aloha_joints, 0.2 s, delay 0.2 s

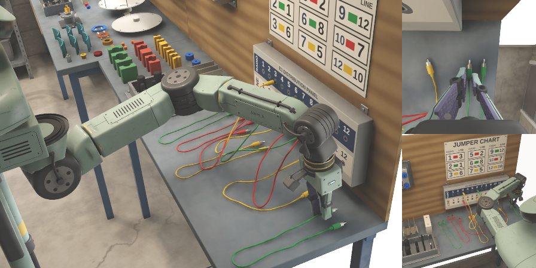R joints -7 102 88 80 -94 -91 -68, 748 -327 36, 14 -1 -99, -9 -100 0, 11. Torso joints 605. Base. Camera 177 -955 829, 34 75 -56, 88 -46 -9
[-0.128, 1.785, 1.544, 1.402, -1.649, -1.586, -1.193, 0.09, 0.605, 0.000, 0.000, 0.000]

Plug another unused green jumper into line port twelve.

[-0.161, 1.878, 1.479, 1.303, -1.734, -1.684, -1.090, 0.00, 0.607, 0.000, 0.000, 0.000]
